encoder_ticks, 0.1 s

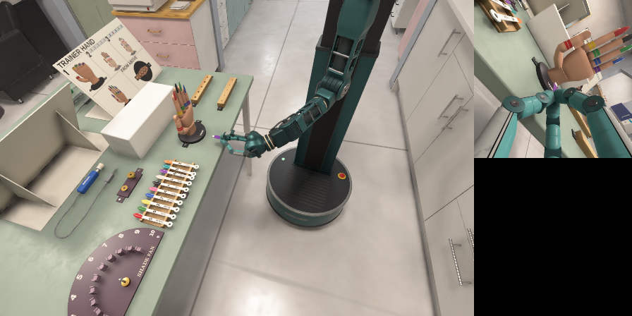R joints 22 -5 93 -51 -32 122, 407 -323 904, 9 -100 -4, -85 -10 52, 0, tips 0 -5 152, 7 4 152, -6 3 151. Torso joints 701. Base. Camera 917 9 1556, -54 -30 -79, -41 91 -7
2301,1991,3107,1469,1680,3441,0,0,-5,152,7,4,152,-6,3,151,701,0,0,2048

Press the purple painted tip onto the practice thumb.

2332,2032,3135,1651,1626,3282,7,0,9,144,-14,-7,138,11,-5,140,701,0,0,2048
